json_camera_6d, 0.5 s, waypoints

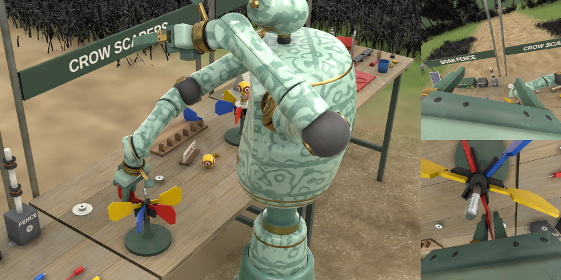R -258 177 1820, -21 75 63, -58 42 -69, 13. L -124 -217 1324, -83 4 56, 56 0 83, 110. Base. Camera 1221, 0 -86 -51
{"right": {"position": [-0.258, 0.177, 1.820], "rotation": [0.784, 0.511, -0.352, -0.585, 0.421, -0.694], "gripper": 0.013}, "left": {"position": [-0.124, -0.217, 1.324], "rotation": [-0.033, -0.999, 0.019, 0.562, -0.003, 0.827], "gripper": 0.110}, "base": [0.000, 0.000, 0.000]}

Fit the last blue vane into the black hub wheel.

{"right": {"position": [-0.271, 0.196, 1.786], "rotation": [0.964, 0.250, 0.088, -0.054, 0.511, -0.858], "gripper": 0.013}, "left": {"position": [-0.124, -0.217, 1.324], "rotation": [-0.033, -0.999, 0.020, 0.562, -0.002, 0.827], "gripper": 0.110}, "base": [0.000, 0.000, 0.000]}
